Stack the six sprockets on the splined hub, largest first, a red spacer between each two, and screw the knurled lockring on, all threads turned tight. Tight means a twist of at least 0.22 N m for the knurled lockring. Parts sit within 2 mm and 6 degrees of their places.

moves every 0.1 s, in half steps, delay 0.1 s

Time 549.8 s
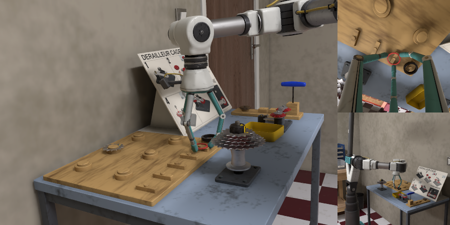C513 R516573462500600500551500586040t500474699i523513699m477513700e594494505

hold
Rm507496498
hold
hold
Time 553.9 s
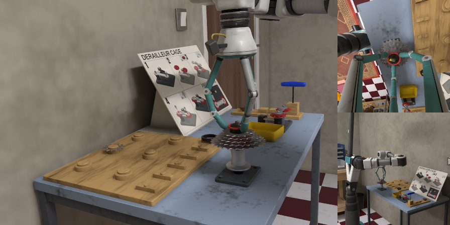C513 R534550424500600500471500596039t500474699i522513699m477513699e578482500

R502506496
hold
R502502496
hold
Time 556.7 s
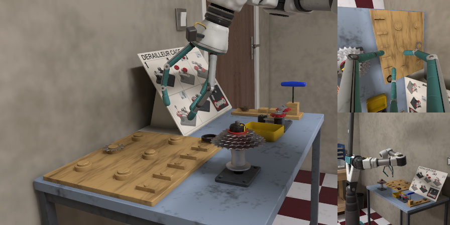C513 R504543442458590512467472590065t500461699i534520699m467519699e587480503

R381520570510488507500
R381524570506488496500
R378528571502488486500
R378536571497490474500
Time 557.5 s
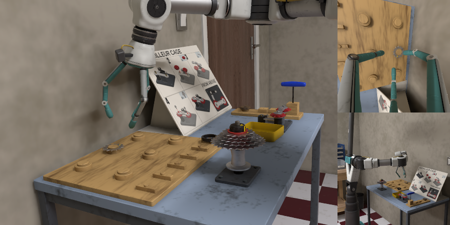C513 R466553464471595509452478585065t500461699i534519699m467519699e571485497

R434566537490492460500
R456564523490492464500
R475550510493492472500
R489538504496492480500
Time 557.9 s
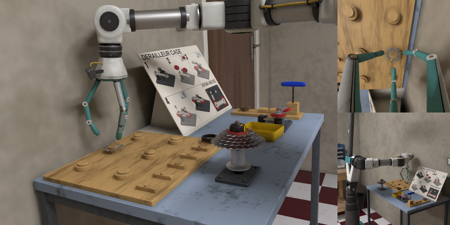C513 R457564470493600502445495584065t500461699i534519699m467519699e553490486

R496522498
hold
R502504496
R504502497500500500500
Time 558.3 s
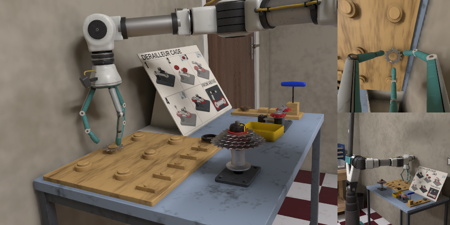C513 R456567470500600500443500582065t500461699i534519699m467519699e547492480

hold
hold
R502500496
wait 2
R502508496
R503518495
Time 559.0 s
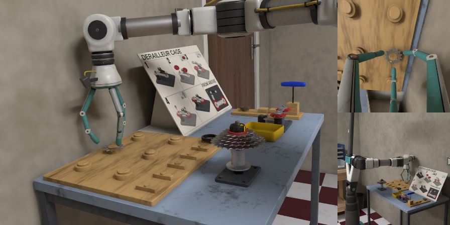C513 R456568470500600500443500582065t500461699i534519699m467519699e547492480

R504526495
R504528495
R504524497
R502518496
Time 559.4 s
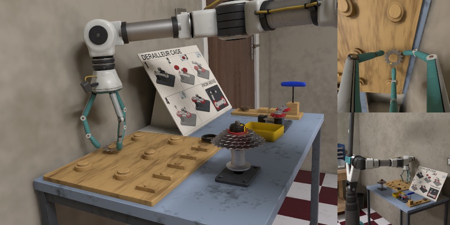C513 R456571470500600500443500582065t500461699i534519699m467519699e547494480

hold
hold
R502502496
Rt500505500i496498500m504498500
hold
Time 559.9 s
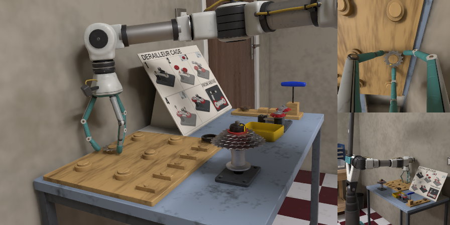C513 R456573470500600500443500582065t500461699i534519699m467519699e547495480

Rt500505500i496498500m504498500
Rt500503500i496498500m503498500
Rt500504499i495497499m505497499
Rt500506499i493496499m508495499
Rm508495498
Rt500506499i492495499m509494498
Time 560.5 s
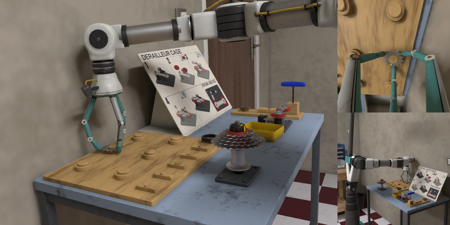C513 R456573470500600500443500582055t500467699i529517699m471517699e547495480

Rm508495498
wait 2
R504486497501510503500
R506472496503518508500
R515450492505526518500
R528434482505530527500
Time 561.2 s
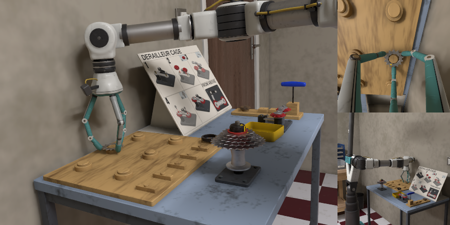C513 R456572470498600500446499584055t500467699i529517700m471517699e548494481

R552424469506532534500
R573420457506532538500
R593424444505530542500
R605432437503530541500
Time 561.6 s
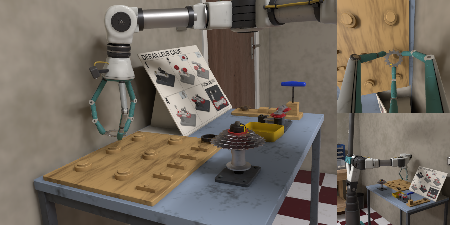C513 R460562468485599505459490591055t500467699i529517700m471517699e561489491

R612444431500530542500
R615452428499530539500e596484541
R616460426495534535500e581484529
R616464426489536528500
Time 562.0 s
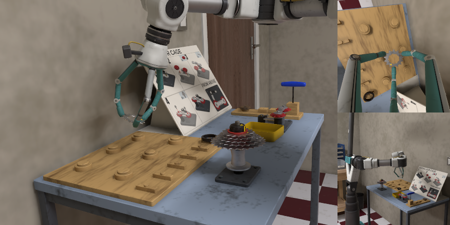C513 R474551460464592511479480596055t500467699i529517700m471517699e579485500

R614470426483540518500
R614472427478542509500
R613476429475542497500
R610478430474538485500
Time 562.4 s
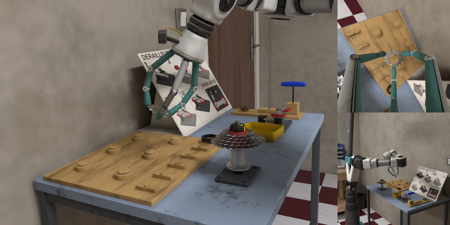C513 R494544448452586514504486599054t500467699i529517700m471517699e588482503

R610482430475534473500
R608486429476532467500e481488493
R606492430478530463500e477486492
R600498432480530462500
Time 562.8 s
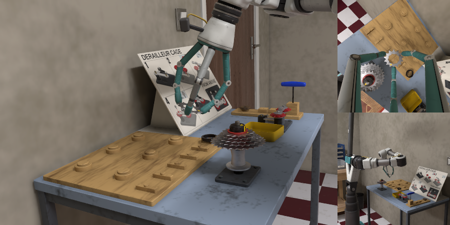C513 R512542437463592511523498597054t500467699i529517700m471517699e587480503

R590508441481530460500
R577516450483532461500
R555528462484534464500
R534536474487534467500
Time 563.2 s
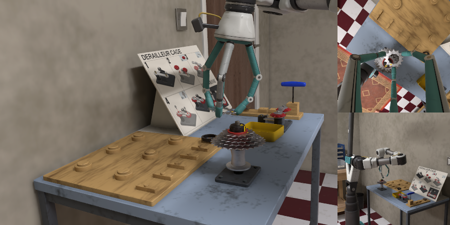C513 R527542428482598506537502593054t500467699i529517700m471517699e582478501

R518536484491532476500
R509532491495526487500i492496498m507494498
hold
hold
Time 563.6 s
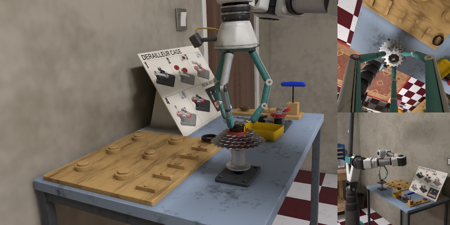C513 R534548424500600500555500584054t500467699i529517700m471517699e578482500

hold
R500502496500502500500
hold
hold
